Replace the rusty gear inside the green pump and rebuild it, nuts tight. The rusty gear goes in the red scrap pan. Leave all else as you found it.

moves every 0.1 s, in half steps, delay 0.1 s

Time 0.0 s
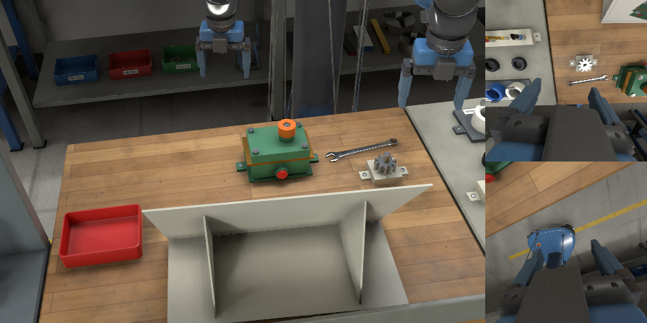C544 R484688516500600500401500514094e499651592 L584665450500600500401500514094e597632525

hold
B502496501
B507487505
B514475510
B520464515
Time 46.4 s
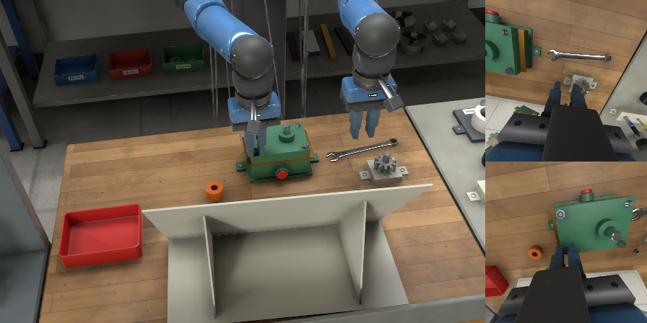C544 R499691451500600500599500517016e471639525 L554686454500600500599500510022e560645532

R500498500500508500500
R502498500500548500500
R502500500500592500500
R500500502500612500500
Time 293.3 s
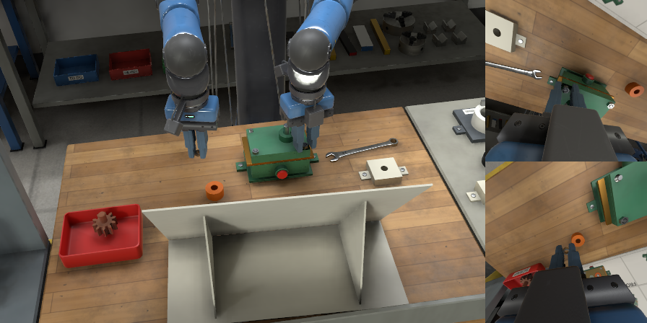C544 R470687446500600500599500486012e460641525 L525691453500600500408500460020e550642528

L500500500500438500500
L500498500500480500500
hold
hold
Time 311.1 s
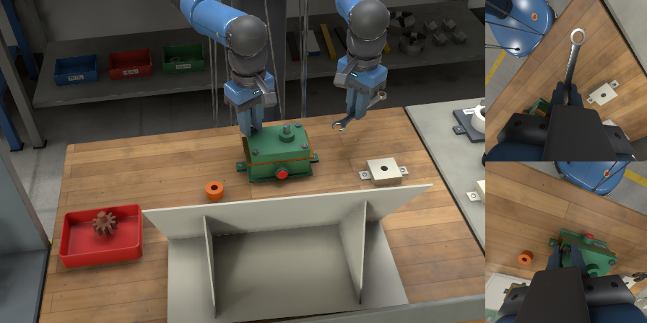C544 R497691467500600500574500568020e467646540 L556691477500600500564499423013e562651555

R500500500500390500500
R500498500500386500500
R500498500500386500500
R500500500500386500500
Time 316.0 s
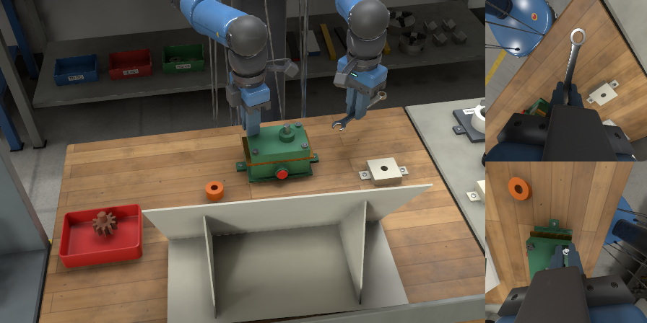C544 R498691467500600500483500598012e467646540 L556691477500600500564499423013e562651555

R500500500500614500500
R500500500500614502500
R500500500500614502500
R500500500500606500510
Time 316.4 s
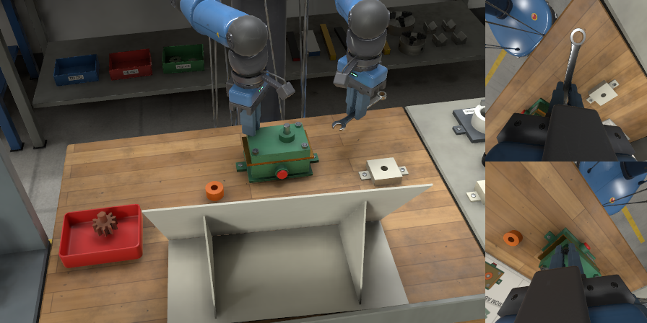C544 R497691467500600501564500577012e467646540 L556691477500600500564499423013e562651555

R500500500500566500508
hold
hold
R500498502500492500500
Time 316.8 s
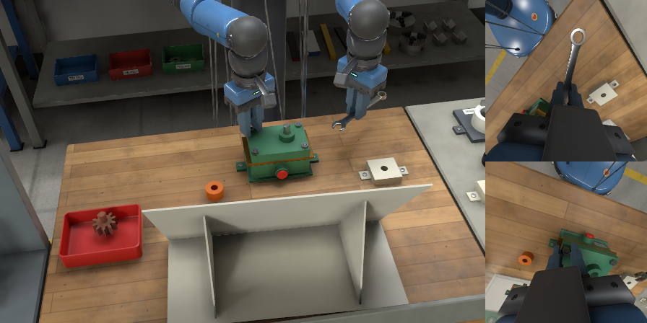C544 R498691467500600501584500555020e467646540 L556691477500600500564499423013e562651555

R500498502500452500500
R500500500500408500500
R500500500500390500500
R500498500500386500500
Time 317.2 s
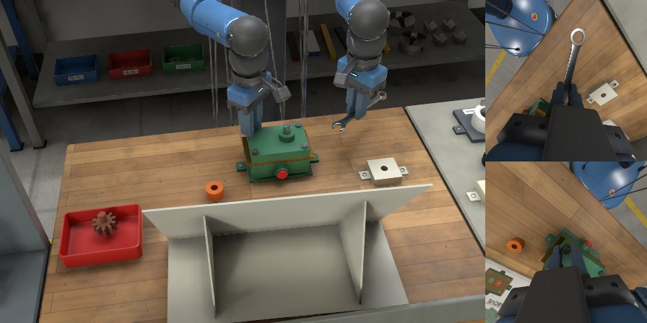C544 R498691467500600501550500587020e467646540 L556691477500600500564499423013e562651555

R500500500500386500500
R500500500500386500500
R500500502500386500500
R500498500500386500500
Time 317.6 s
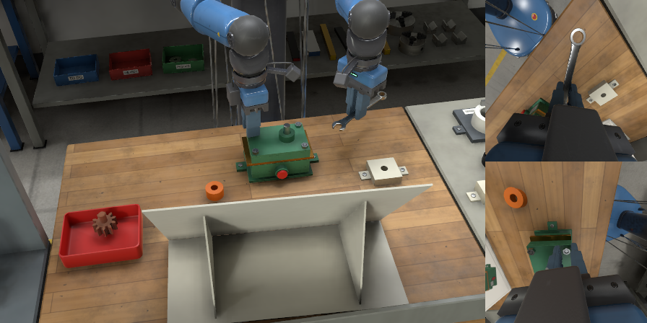C544 R498691467499600500466500594020e467646540 L556691477500600500564499423013e562651555

R498498500500386500500
R498500500500386500500
R500500500502386500500
R500500500502386500500
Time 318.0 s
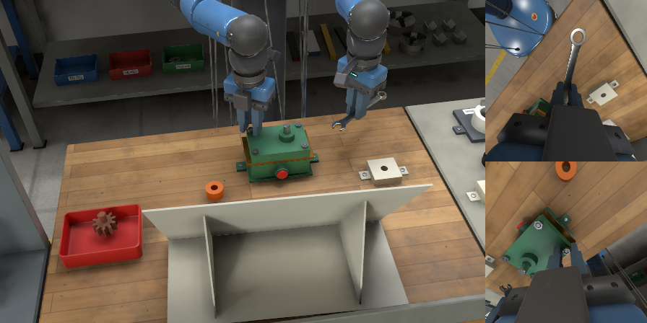C544 R497691467500600500403500524020e467646540 L556691477500600500564499423013e562651555

R500500500500386500500
R500500502500386500500
R500498502500386500500
R500498500500386500500
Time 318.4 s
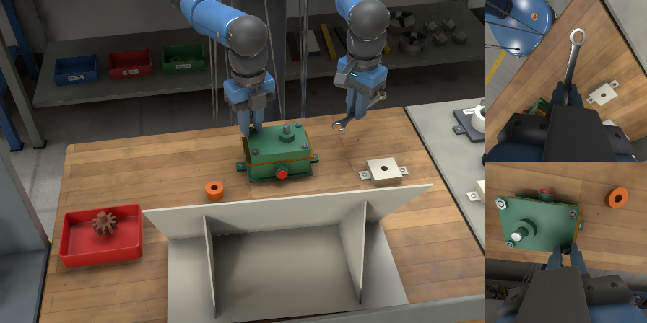C544 R498691468500600500419500441020e467646540 L556691477500600500564499423013e562651555

R500500500500386500500
R500500500500386500500
R500500500500386500500
R500500500500386500500
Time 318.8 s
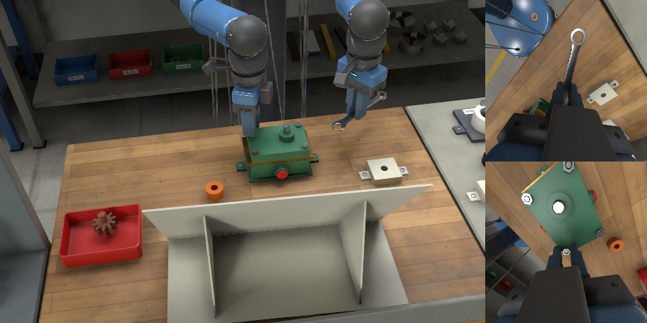C544 R498691467500600500494500400020e467646540 L556691477500600500564499423013e562651555

R500498500500386500500
R500498502500386500500
R500500502500386500500
R500500500500394500480
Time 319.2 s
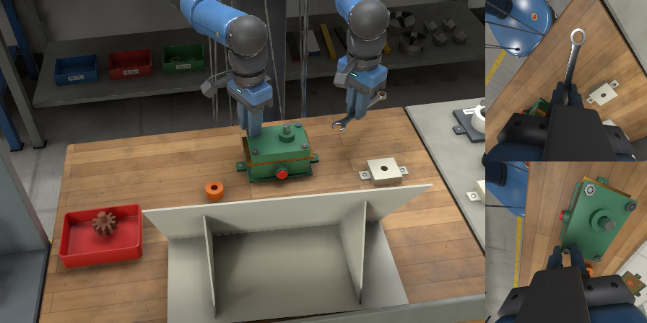C544 R498691468500600500572500431020e467646540 L556691477500600500564499423013e562651555

R500500500500434500500
R500500500500478500500
hold
hold
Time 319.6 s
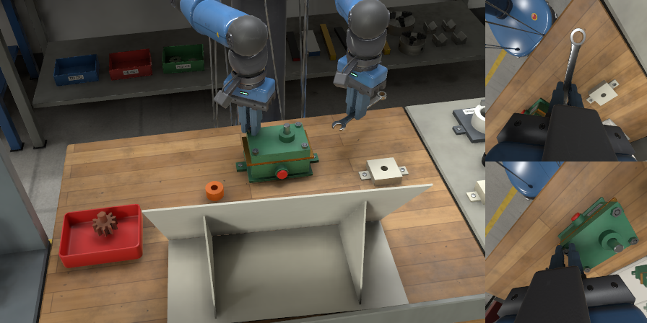C544 R498691468500600500589500455012e467646540 L556691477500600500564499423013e562651555

hold
R500500500500548500500
R500500500500596500500
R500500500500612500500
R500500500500614500500
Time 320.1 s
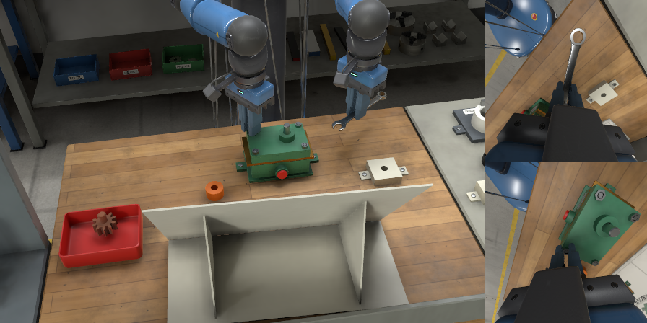C544 R498691468500600500550500414012e467646540 L556691477500600500564499423013e562651555

R500500500500614500500
R500500500500616500500
R500500500500614500500
R500500500500614500500
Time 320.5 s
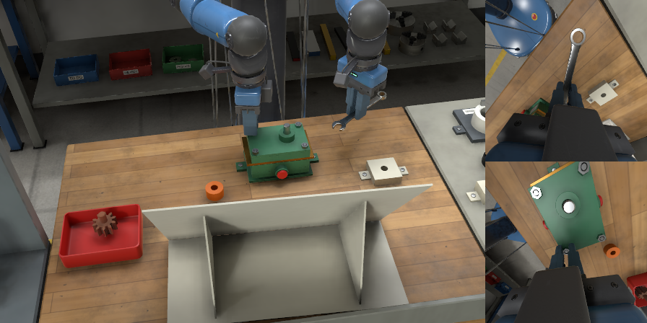C544 R498691467500600500476500403012e467646540 L556691477500600500564499423013e562651555

R500500500500614500500
R500500500500614500500
R500500500500614500500
R500500500500614500500
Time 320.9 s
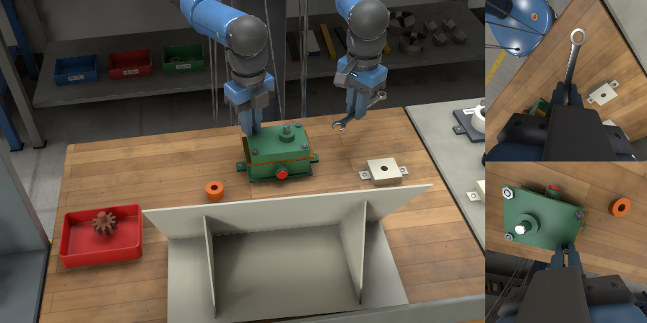C544 R497691467500600500406500466012e467646540 L556691477500600500564499423013e562651555

R500500500500614500500
R500500500500614500500
R500500500500614500500
R500500500500614500500
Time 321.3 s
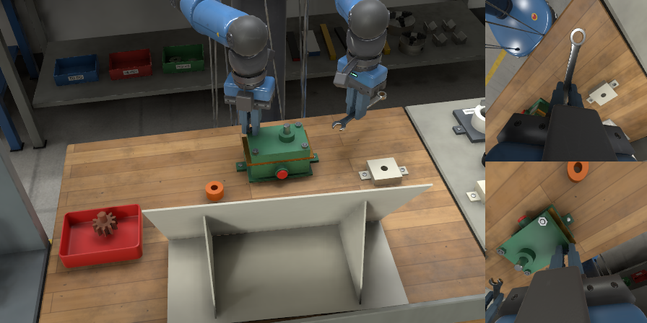C544 R497691467500600500408500540012e467646540 L556691477500600500564499423013e562651555

R500500500500614500500
R500500500500614500500
R500500500500614500500
R500500500498614500500
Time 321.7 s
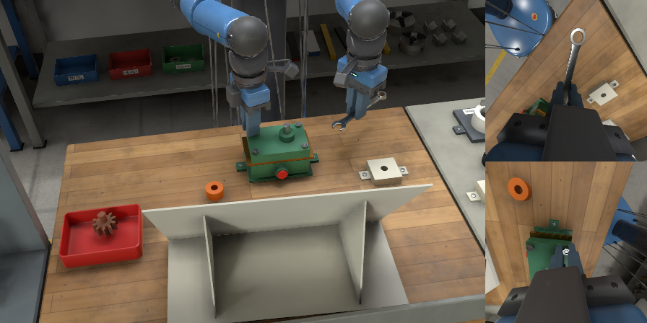C544 R497691467500600501482499598012e467646540 L556691477500600500564499423013e562651555

R500500500498614500500
R500500500500614500500
R500500500500614500500
R500500500500606500510
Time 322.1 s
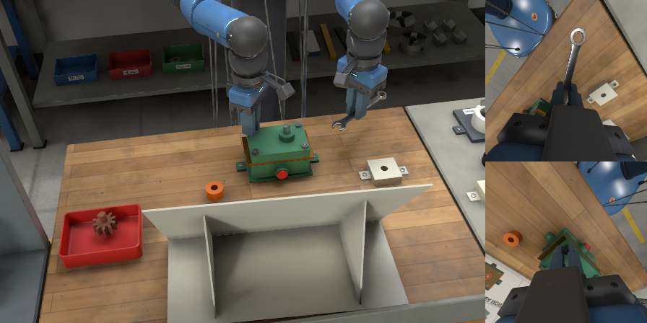C544 R497691468500600501564500577012e467646540 L556691477500600500564499423013e562651555

R500500500500566500508
hold
R500500500498504500500
hold
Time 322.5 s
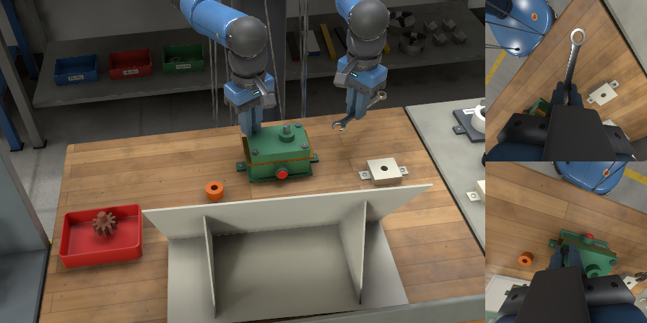C544 R497692467500600501584500555021e467646540 L556691477500600500564499423013e562651555

hold
R500498502500490500500
R500498502500450500500
R500500500500408500500
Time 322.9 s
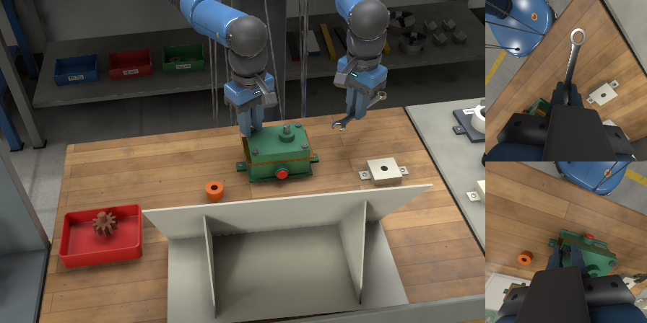C544 R498691468500600500574500568020e467646540 L556691477500600500564499423013e562651555

R500500500500390500500
R500500500500386500500
R500500500500386500500
R500500500500386500500
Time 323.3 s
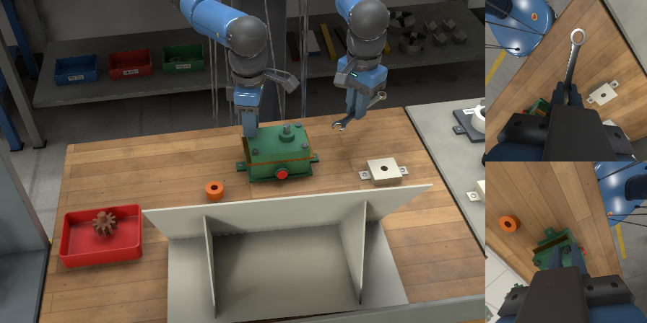C544 R498692467500600500497500600020e467646540 L556691477500600500564499423013e562651555

R500498500500386500500
R500498500500386500500
R500500500500386500500
R500500500500386500500
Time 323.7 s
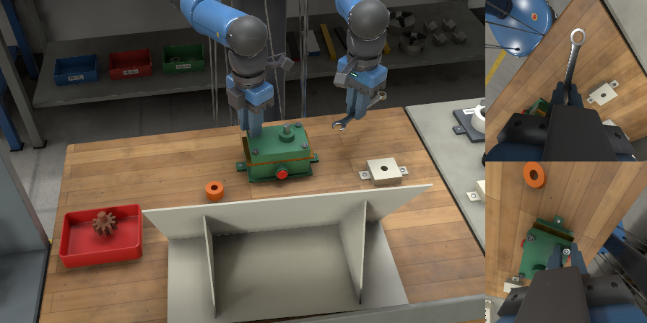C544 R498692467500600500422500562020e467646540 L556691477500600500564499423013e562651555

R500500502500386500500
R500500502500386500500
R500498500500386500500
R500498500500386500500
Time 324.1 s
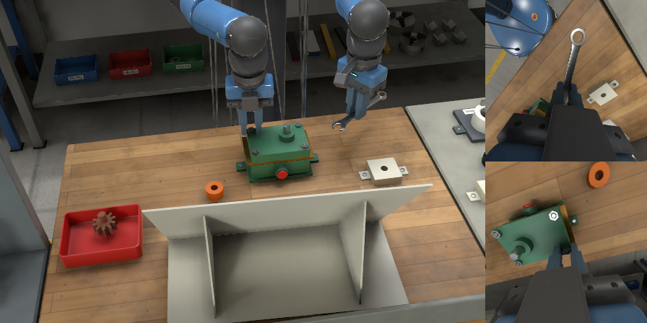C544 R498691468500600500402500480020e467646540 L556691477500600500564499423013e562651555

R500500500500386500500
R500500500500386500500
R500500500500386500500
R500500500500386500500
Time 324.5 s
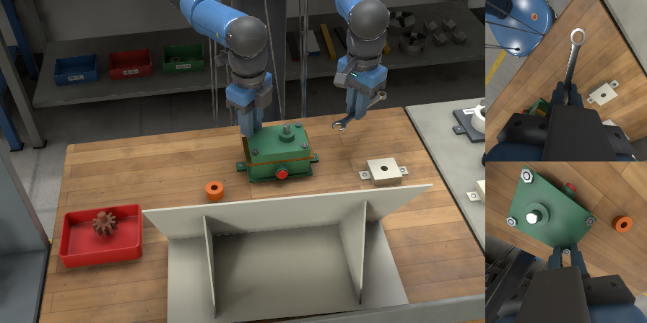C544 R498692467501600500452500412020e467646540 L556691477500600500564499423013e562651555

R500498500498386500500
R498498502498386500500
R500500502500386500500
R500500500500386500500
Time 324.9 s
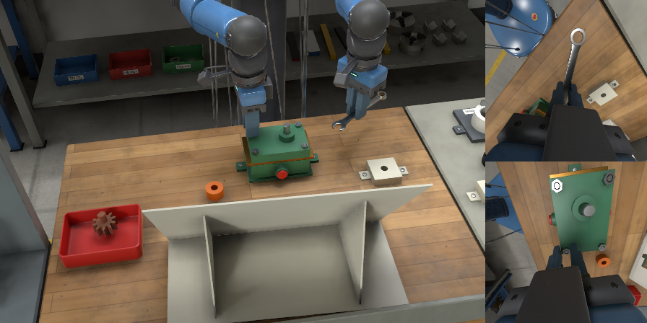C544 R498691468500600500526500403020e467646540 L556691477500600500564499423013e562651555

R500500500500386500500
R500500500500394500480
R500498500500434500500
hold
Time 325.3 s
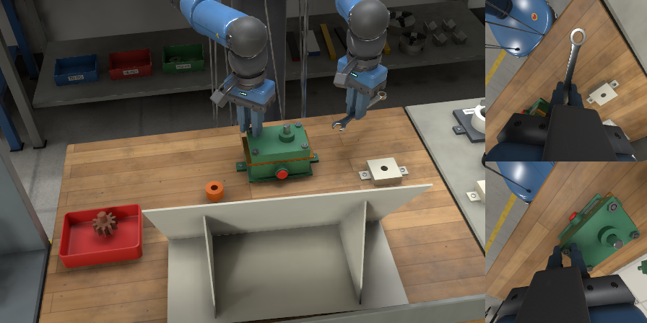C544 R498692467500600500587500451020e467646540 L556691477500600500564499423013e562651555

hold
R500500500500500500500
hold
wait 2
R500500500500548500500
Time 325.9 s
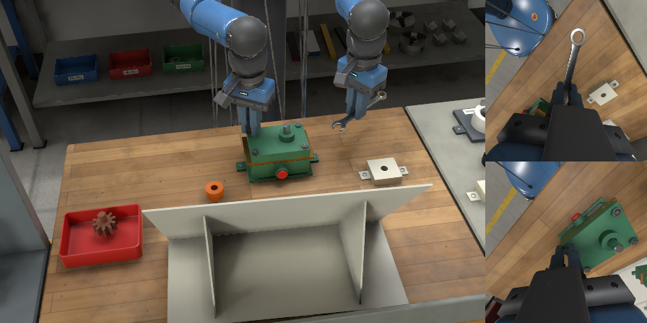C544 R497691468500600501589500455012e467646540 L556691477500600500564499423013e562651555

R500500500500594500500
R500500500500610500500
R500500500500610500500
R500500500500610500500
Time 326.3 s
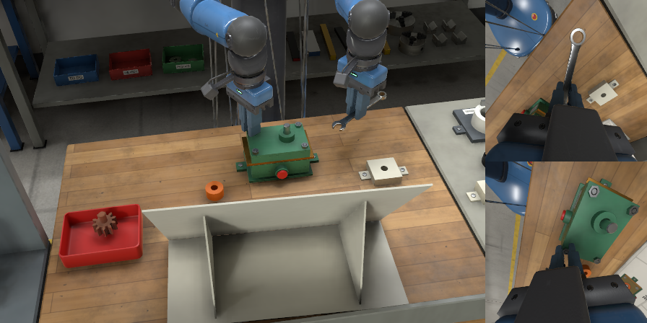C544 R498691467501600500542500409012e467646540 L556691477500600500564499423013e562651555

R500500500500610500500
R500500500500612500500
R500500500500612500500
R500500500500610500500
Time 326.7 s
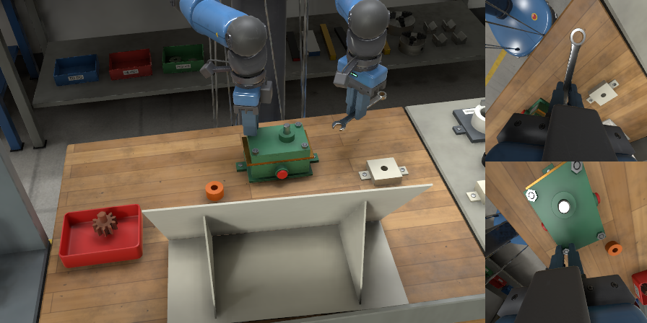C544 R498692467501600500470500405012e466646540 L556691477500600500564499423013e562651555

R500500500500610500500
R500500500500612500500
R500500500500610500500
R500500500500610500500
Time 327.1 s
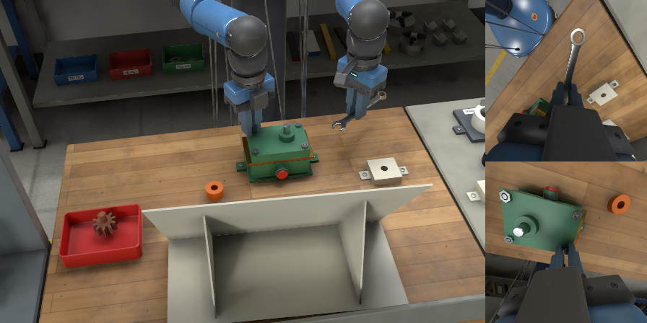C544 R497692467500600499405500470012e467646540 L556691477500600500564499423013e562651555

R500500500500612500500
R500500500500612500500
R500500500500610500500
R500500500500610500500
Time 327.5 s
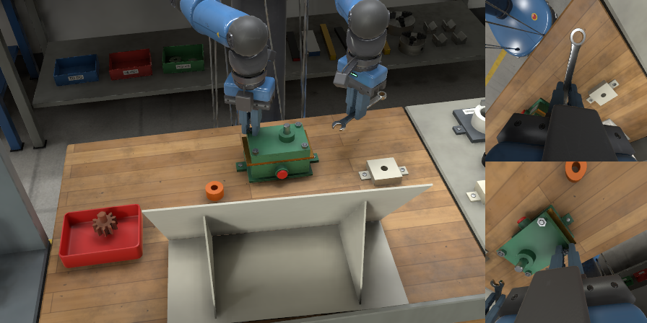C544 R497692467500600500409500542012e467646540 L556691477500600500564499423013e562651555

R500500500500610500500
R500500500500612500500
R500500500500604500500
R500500500498564500500
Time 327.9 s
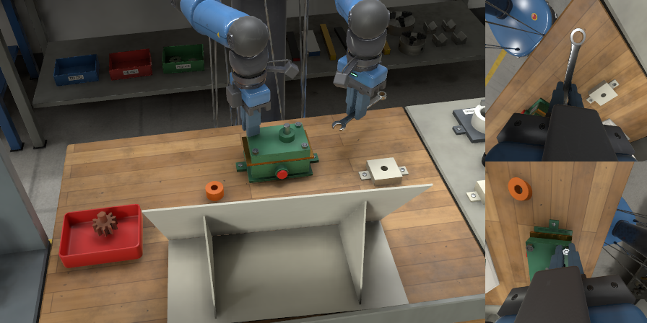C544 R497692467499600500472499596012e467646540 L556691477500600500564499423013e562651555

hold
R500500500500506500500
hold
hold
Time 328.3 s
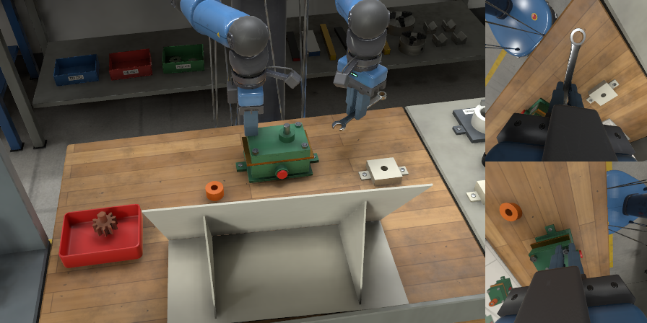C544 R497692467499600500499500600012e467646540 L556691477500600500564499423013e562651555

R500500500500500498510
hold
R500500500500502500500
hold
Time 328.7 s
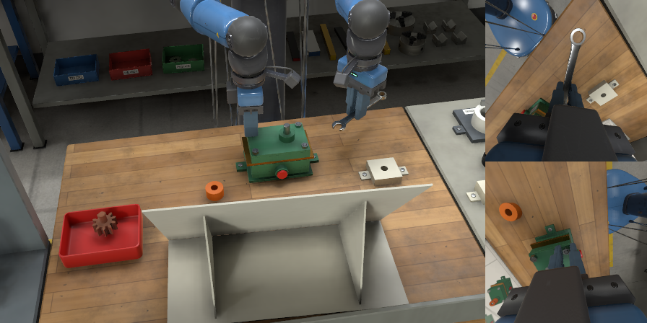C544 R497692467500600500500500600022e467646540 L556691477500600500564499423013e562651555

R500498502
R500488502
R500478500500498500534 L498498502
R497470494500492500500 L490496503
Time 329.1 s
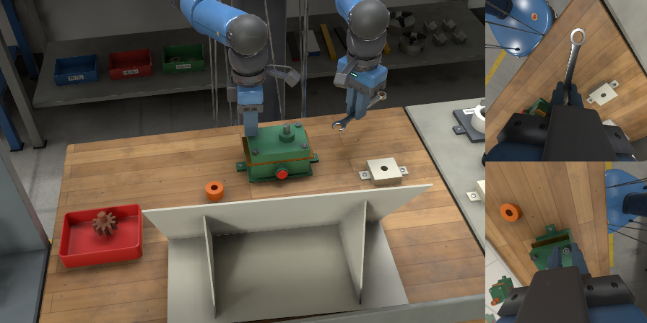C544 R497689467500600500499500600036e467646540 L556691477500600500564499423013e562651555

R491470489500480500500 L479494507
R483484476500458500500 L459490513
R473500463500438500500 L442486519
R466510454500424500500 L436488522
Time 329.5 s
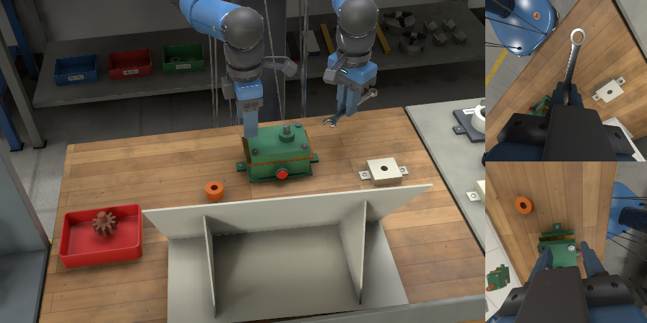C544 R495686464500600500476500597056e467645537 L550690479501600499564499423013e562651556

R464510450500416500500 L438494519
R467508456500422500500 L453498514
R473508463500436500500 L473500509
R483506476500458500500 L489502505
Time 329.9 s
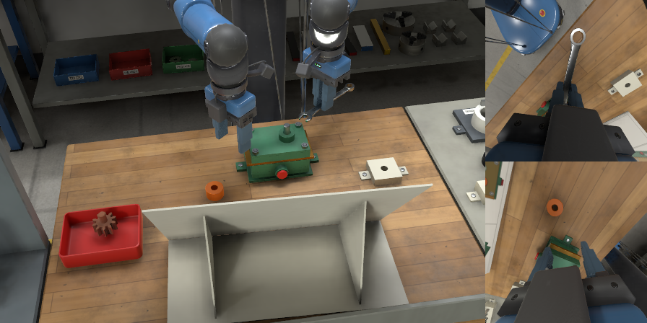C544 R487688454500600500426500568056e466643530 L538689483501600499564499423013e561651557

R490506487498476500500
R493510489498478500500
R488516483500472500500
R481526472500456500500
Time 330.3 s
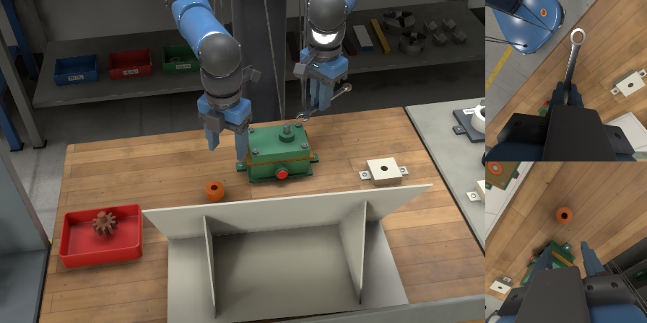C544 R484691449500600500411500546056e465641526 L537689483500600499564499423013e560651557

R474536465500442500500
R473538463500438500500
R476536465498442500500
R483524476498456500500
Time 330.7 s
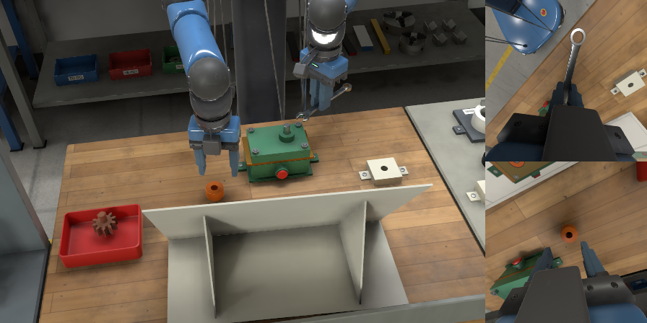C544 R478699441500600500400500504056e464638520 L537689483500600500564499423013e560651557

R488514487498472500500
R495504495498488500500
hold
R500500500
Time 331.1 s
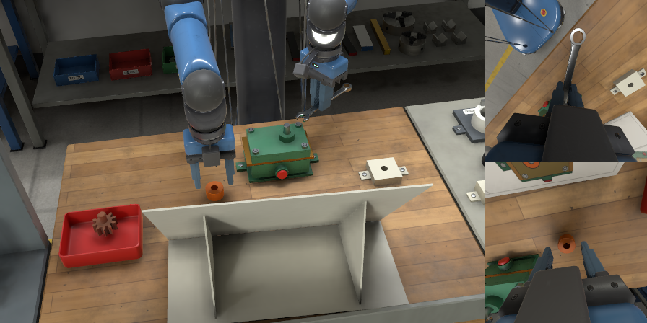C544 R477701439500600499400500491056e463637518 L537689483500600500564499423013e560651557

hold
hold
hold
hold
L498502500
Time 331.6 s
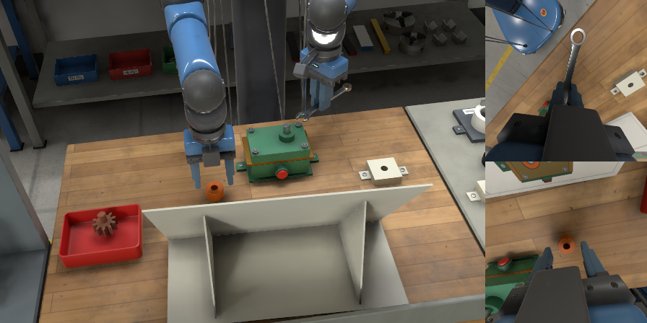C544 R477701439500600499400500491056e463637518 L537689483500600500564499423013e560651557

L498508500
L500510500502500500500
L500510500
L498504498
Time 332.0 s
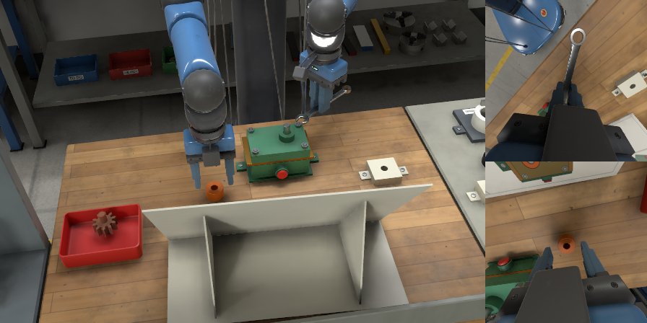C544 R477701439500600499400500491056e463637518 L537691483500600501564500423013e560651557

L496500498
L496498497
L498500496
L500500496
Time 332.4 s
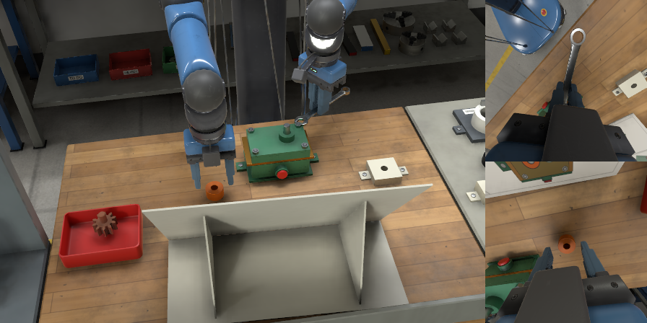C544 R477701439500600499400500491056e463637518 L536691482500600500564500423013e560651557

L500498496
L498498496
hold
hold
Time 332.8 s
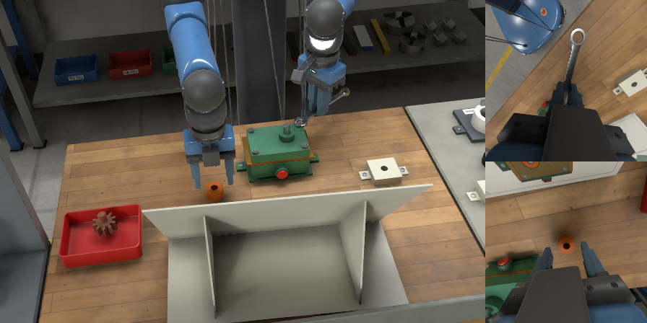C544 R477701439500600499400500491056e463637518 L536691482500600500564500423013e560651556

hold
R500510500 L496498497
R498524500502498500500 L493498493
R498534500 L495500493
R500536500500500500500 L497500492
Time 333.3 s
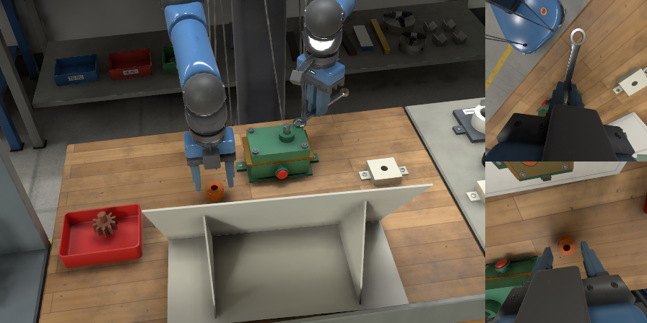C544 R477705439500600500400500490056e463636517 L535691481500600500564500423013e559650554

R500526500 L501500494500510500500
R500512500 L505498491498518500500
R500504500 L509498487498526500500
L510498483500534500500
